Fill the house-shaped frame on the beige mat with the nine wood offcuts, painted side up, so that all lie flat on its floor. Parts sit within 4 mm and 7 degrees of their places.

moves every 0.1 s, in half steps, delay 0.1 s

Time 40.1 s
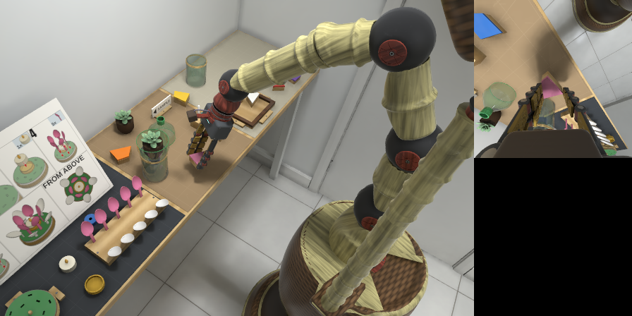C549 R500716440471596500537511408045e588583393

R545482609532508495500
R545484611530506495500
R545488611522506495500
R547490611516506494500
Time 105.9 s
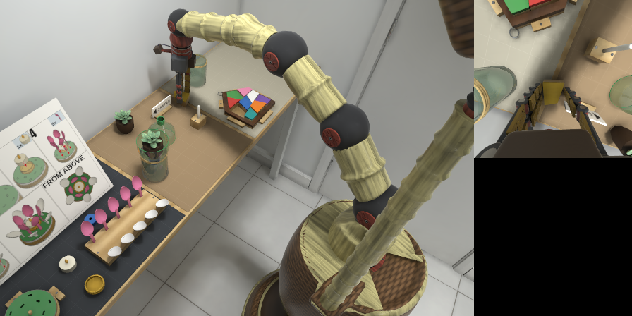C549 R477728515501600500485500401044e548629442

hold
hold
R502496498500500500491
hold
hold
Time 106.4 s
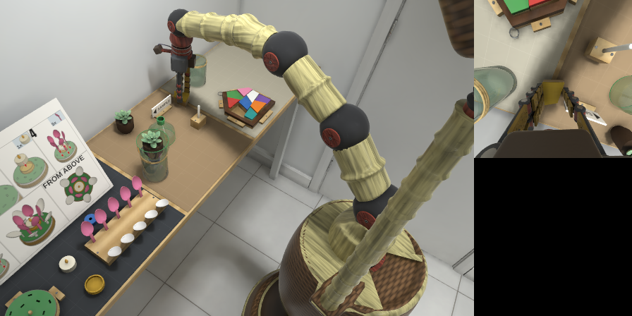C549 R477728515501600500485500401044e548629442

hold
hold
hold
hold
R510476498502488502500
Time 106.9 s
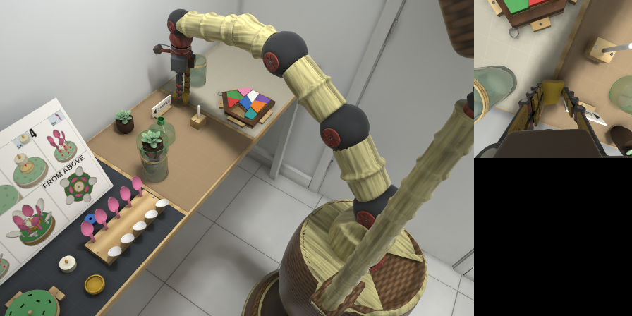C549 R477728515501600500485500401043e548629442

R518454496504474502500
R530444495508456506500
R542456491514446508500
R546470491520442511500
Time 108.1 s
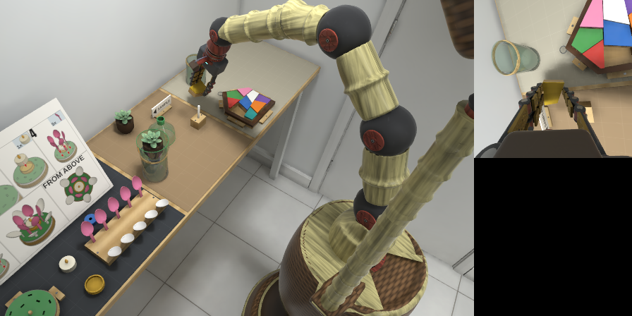C549 R497714511477593528580534451043e574598421

R552490489521424475500
R552492489515424472500
R550494489509426470500
R546496489501432470500
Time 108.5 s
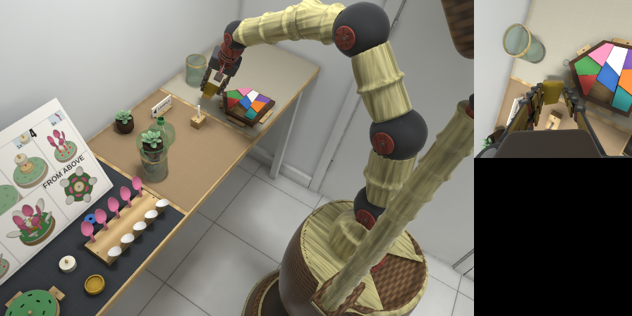C549 R506713509478594527597523497043e580595419

R544496489495438470500
R542498491489442472500
R542498491487444474500
R544500489485444476500
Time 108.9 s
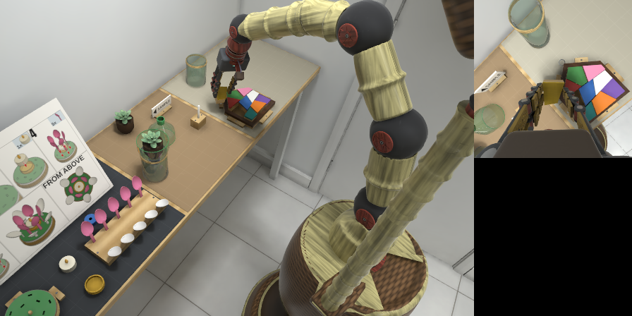C549 R516713507489599514590504543043e580596422

R546500487485444478500
R550504487486444482500
R552508489488444486500
R544516491492454492500
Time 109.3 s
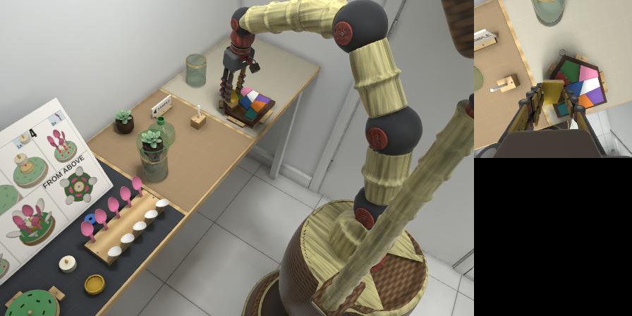C549 R524714505498600503570499571043e580597425

R532522493494468496500
R518516494498484498500
hold
hold
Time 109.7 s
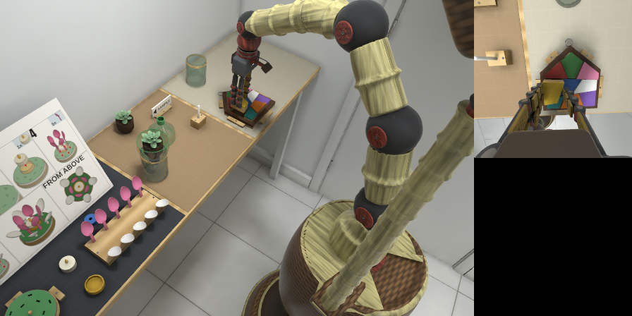C549 R530718504501600499555500584043e581598426

hold
hold
R500500498502500502500
R498504496
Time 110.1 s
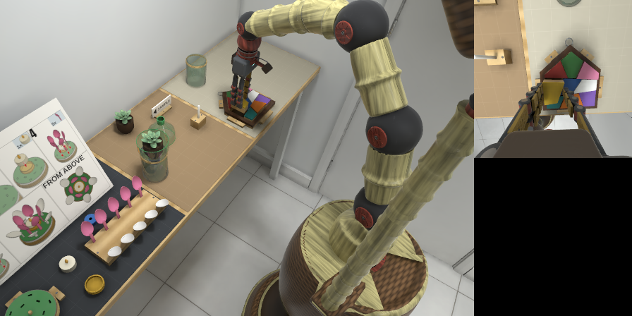C549 R530718504501600500555500584043e581598426

R500510496
R500514498
R502514504
R504512506
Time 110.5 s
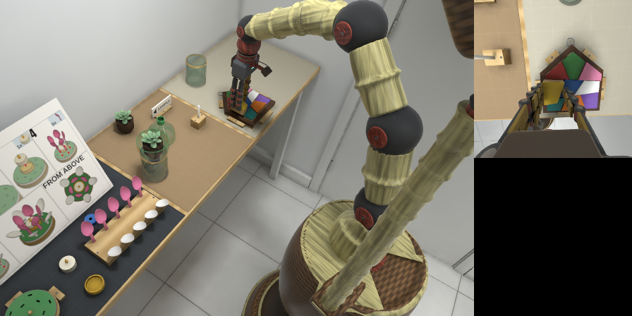C549 R529722504500600500555499584043e580599427

R504512506
R504512500
R502512498
R502510496
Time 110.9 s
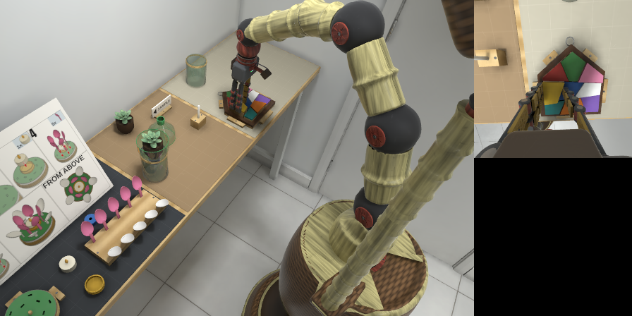C549 R530725505500600500555500584043e580600428

R502506496
hold
hold
R502498498500500500510
R502498500500500500508
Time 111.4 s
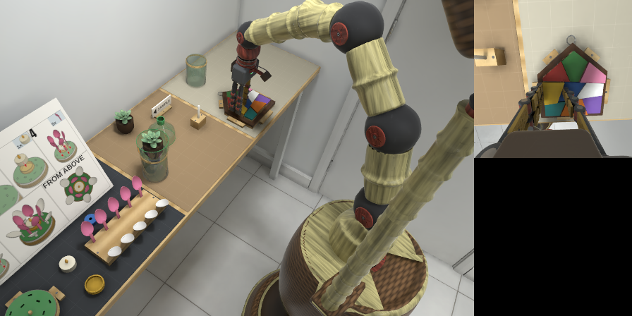C549 R530726504500600500555499584043e579600428

hold
hold
hold
R502496498
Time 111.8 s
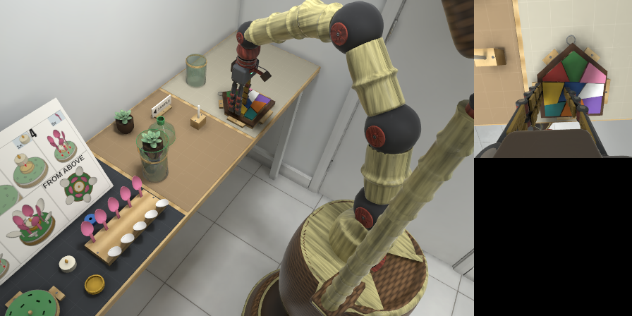C549 R530726505500600500555499584052e579600429

R502488498
R502476498
R502462498
R502456498
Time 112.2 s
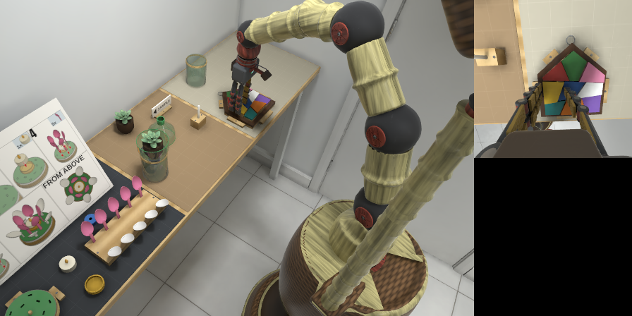C549 R530722504500600501555499584052e580599427

R500462498
R500480500
hold
hold
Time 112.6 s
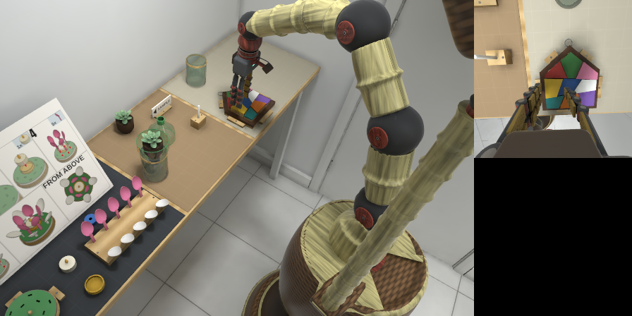C549 R530718504500600500555499584051e581598426

hold
R506480492508500506540
R508464488516500512540
R512448484524500517540
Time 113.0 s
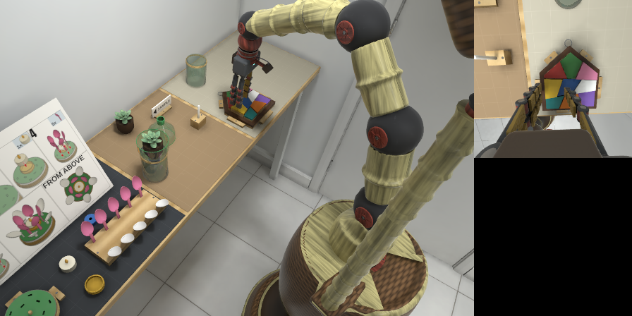C549 R530716504498600504555498584051e584594421

R512446484524500517540e538458441
R510446486526500517540
R508448488524500515540
R508460488520500513540
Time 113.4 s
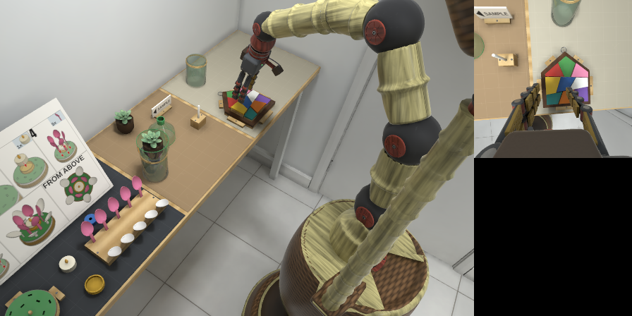C549 R532705501485596522556489582073e593586408

R506466492514500510540
R506482494508500506540
R504492498502500502540
R502498500500500500533
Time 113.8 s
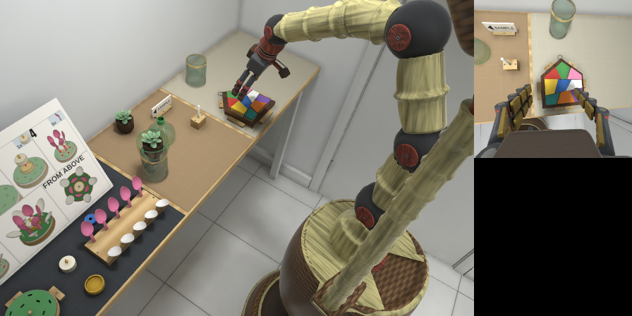C549 R533701500480594529556486582103e597584402

hold
hold
hold
hold
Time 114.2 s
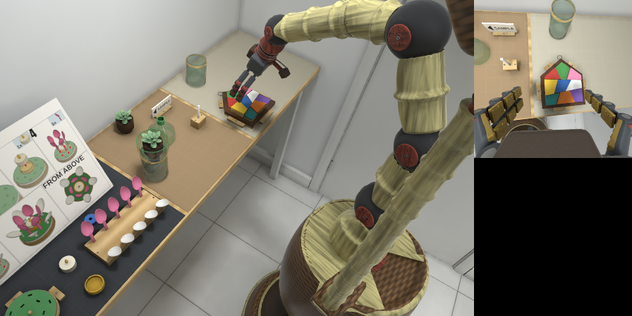C549 R533701500481594529556487582132e597584402

hold
hold
hold
hold
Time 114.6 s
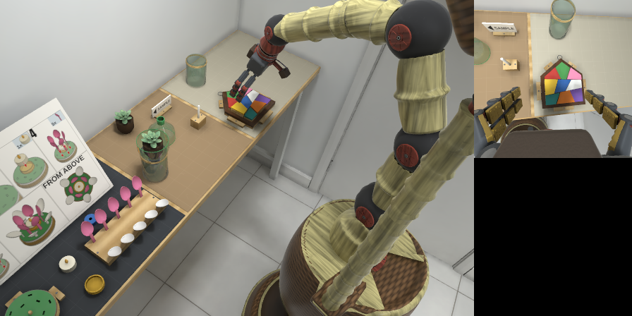C549 R533701500481594529556487582132e597584402

hold
hold
hold
hold
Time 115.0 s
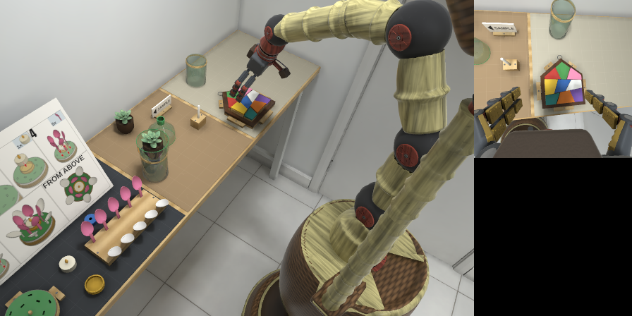C549 R533701500481594529556487582132e597584402

done
